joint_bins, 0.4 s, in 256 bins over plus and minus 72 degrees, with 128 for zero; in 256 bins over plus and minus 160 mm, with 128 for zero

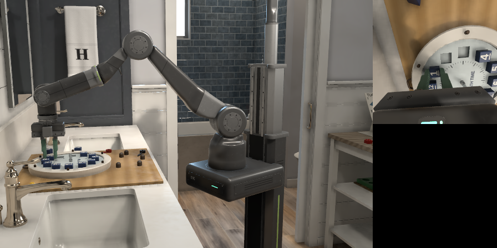R joints 25 57 53 0 70 90, 629 -333 951, 0 0 -100, -91 41 0, 25. Torso joints 488. Base. Camera 1070 1091 1315, -59 -79 -17, -80 60 0

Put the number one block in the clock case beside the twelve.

128 128 128 128 128 128 92 128 128 128 128
